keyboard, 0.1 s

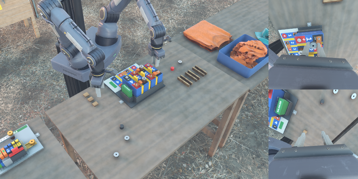R -176 997 951, 1 100 0, -17 0 -99, 57. L 128 1030 1209, 0 100 0, 50 0 -87, 25. Base. Camera 1213, 0 72 69, 100 0 0

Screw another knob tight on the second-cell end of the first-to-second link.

L> a6 r4 s13 q8 x23
